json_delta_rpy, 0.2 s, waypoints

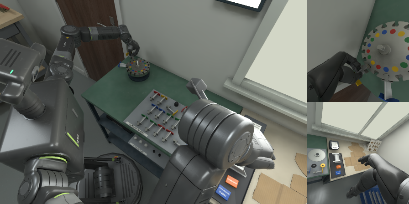R 501 -285 542, 0 0 -100, 100 0 0, 96, tips 15 -12 123, 21 106 124, 4 106 125, -13 107 122, -28 104 102. L 364 677 107, -34 19 -92, -93 -23 29, 1, tips 15 -39 124, 24 -55 125, 7 -55 125, -10 -42 56, -22 -42 51. Base. Camera 299 -385 943, 12 58 -80, 98 -22 -1

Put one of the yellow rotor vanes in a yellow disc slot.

{"right": {"position": {"x": 0.3, "y": -0.2, "z": -0.2}, "rotation": {"roll": 0.1, "pitch": 0.0, "yaw": 0.0}}, "left": {"position": {"x": 0.7, "y": 0.8, "z": -1.7}, "rotation": {"roll": 0.3, "pitch": 0.6, "yaw": -0.3}, "grip": 0.00, "thumb": {"thumb_x": 1.5, "thumb_y": -14.3, "thumb_z": -5.6}, "index": {"index_x": -1.6, "index_y": 7.1, "index_z": -2.6}, "middle": {"middle_x": -0.6, "middle_y": 7.1, "middle_z": -3.4}, "ring": {"ring_x": -0.5, "ring_y": 0.5, "ring_z": 0.6}, "little": {"little_x": 0.6, "little_y": 0.4, "little_z": 0.3}}}
